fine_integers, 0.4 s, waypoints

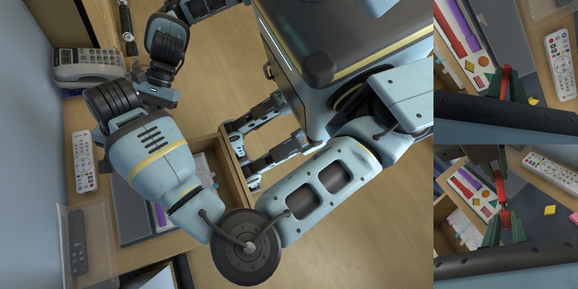R 489 16 197, 43 59 -69, 81 -59 0, 20. L 548 100 195, 9 11 -99, 81 -59 0, 15. Base. Camera 478 340 721, -26 -39 -88, -94 32 14
48861,1598,19744,-23117,-11851,-9976,1961,54819,10036,19538,-27401,-13981,-1954,1477,0,0,0

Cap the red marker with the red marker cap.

49368,2341,19791,-23115,-11850,-9983,0,54388,9329,19569,-27416,-13997,-1949,0,-18,4,3
